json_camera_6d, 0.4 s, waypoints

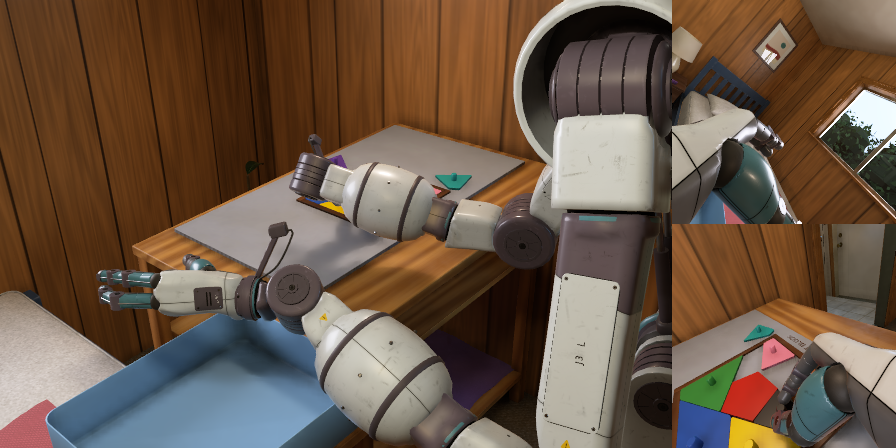R 64 -50 1818, -2 29 96, 100 2 2, 3, tips 22 41 153, 24 74 155, 9 56 78. L -286 74 1200, -66 -17 74, 75 -19 63, 119, tips 21 14 152, 30 -130 154, 6 -130 154. Base. Camera 865, -4 -88 -48
{"right": {"position": [0.064, -0.050, 1.818], "rotation": [0.013, -0.956, 0.294, 1.000, 0.019, 0.016], "gripper": 0.003, "thumb": [0.022, 0.041, 0.153], "index": [0.024, 0.074, 0.155], "middle": [0.009, 0.056, 0.078]}, "left": {"position": [-0.286, 0.074, 1.200], "rotation": [-0.036, -0.967, -0.251, 0.753, -0.192, 0.629], "gripper": 0.119, "thumb": [0.021, 0.014, 0.152], "index": [0.030, -0.130, 0.154], "middle": [0.006, -0.130, 0.154]}, "base": [0.000, 0.000, 0.000]}

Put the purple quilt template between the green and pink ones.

{"right": {"position": [0.063, -0.069, 1.810], "rotation": [0.008, -0.957, 0.291, 1.000, 0.015, 0.024], "gripper": 0.014, "thumb": [0.022, 0.034, 0.153], "index": [0.023, 0.082, 0.155], "middle": [0.009, 0.054, 0.088]}, "left": {"position": [-0.286, 0.074, 1.200], "rotation": [-0.036, -0.967, -0.251, 0.753, -0.191, 0.629], "gripper": 0.119, "thumb": [0.021, 0.013, 0.152], "index": [0.030, -0.130, 0.154], "middle": [0.006, -0.130, 0.154]}, "base": [0.000, 0.000, 0.000]}
